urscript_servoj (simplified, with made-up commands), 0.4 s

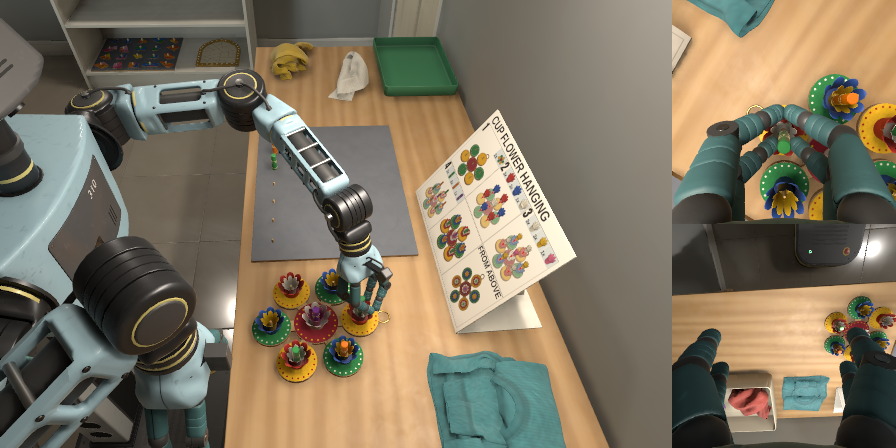R joints 156 66 -119 110 -55 112 134, 353 -301 362, 0 0 -100, 0 100 0, 112, tips 19 -66 131, 19 66 131, -19 66 131, -19 -66 131. L joints 96 14 -107 70 -79 56 -90, 586 -22 95, 21 -31 -93, -82 -57 0, 0, tips 19 7 130, 19 -7 130, -19 -13 132, -19 13 132. Torso joints 648. Base. Camera 491 -485 881, 4 65 -76, 100 -2 3
right: servoj([2.7310, 1.1488, -2.0777, 1.9196, -0.9533, 1.9569, 2.3458])
right: rq_move(0)
right: set_thumb([0.019, -0.066, 0.131])
right: set_index([0.019, 0.066, 0.131])
right: set_middle([-0.019, 0.066, 0.131])
right: set_ring([-0.019, -0.066, 0.131])
left: servoj([1.6819, 0.2375, -1.8607, 1.2301, -1.3727, 0.9774, -1.5788])
left: rq_move(255)
left: set_thumb([0.019, 0.007, 0.130])
left: set_index([0.019, -0.007, 0.130])
left: set_middle([-0.019, -0.013, 0.132])
left: set_ring([-0.019, 0.013, 0.132])
set_torso([0.648])
set_base([0.000, 0.000, 0.0000])

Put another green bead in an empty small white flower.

left: servoj([1.6460, 0.2320, -1.8707, 1.2139, -1.3851, 0.9472, -1.5880])
left: rq_move(254)
left: set_thumb([0.019, 0.005, 0.130])
left: set_index([0.019, -0.004, 0.129])
left: set_middle([-0.019, -0.005, 0.129])
left: set_ring([-0.019, 0.005, 0.129])
